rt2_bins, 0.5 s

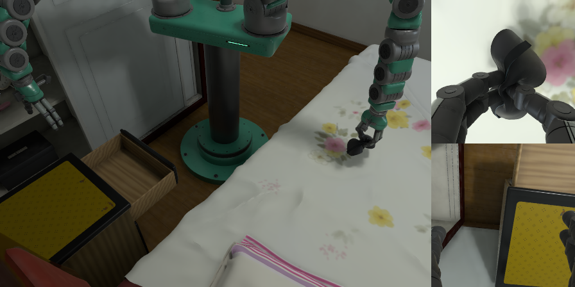R 747 -327 313, 0 -1 -100, 11 99 -1, 126, tips 0 -75 146, 12 74 147, -12 74 147. L 182 704 95, 0 0 -100, -42 -91 0, 0, tips 0 11 146, 12 -6 147, -12 -6 147. Camera 1240 606 1037, -61 -33 -72, -44 90 -4

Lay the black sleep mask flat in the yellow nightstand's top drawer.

0 128 128 128 128 128 128 0 128 128 128 128 128 128 128 128 128 158 104 153 128 128 112 255 128 128 128 128 128 128 128 128 128
